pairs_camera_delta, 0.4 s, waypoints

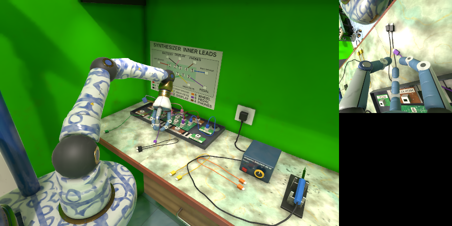R -52 70 897, -17 98 -13, 17 16 97, 20, tips 0 -18 147, 15 9 146, -16 9 146. Base. Camera 1427, 3 -88 -47

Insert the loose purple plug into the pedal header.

position x=-15 y=+50 z=-14 rotation rx=-11.8 ry=-3.4 rz=+0.5 grip=+1 thumb thumb_x=+0 thumb_y=+0 thumb_z=+0 index index_x=+0 index_y=+1 index_z=+0 middle middle_x=+0 middle_y=+0 middle_z=+0 | base forward=+0 left=+0 turn_left=+0.0
